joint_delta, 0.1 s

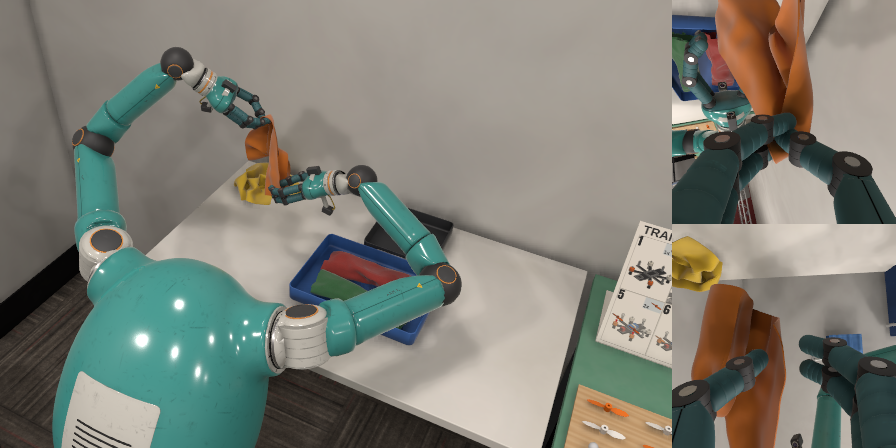R joints 102 64 -46 107 121 -49 -120, 504 36 206, 1 91 -41, -100 1 0, 25, tips 0 -22 146, 12 20 147, -12 20 147. L joints 122 74 -35 99 -71 79 69, 535 99 365, 39 -69 -61, 91 23 33, 0, tips 0 1 144, 12 1 145, -12 -3 147. Torso joints 317. Base. Camera -632 -590 1163, 71 29 -64, 42 -91 5

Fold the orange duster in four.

R502488492499485509508501t500500500i500500500m500500500 Lt500478485i500517490m500521488 B500500500
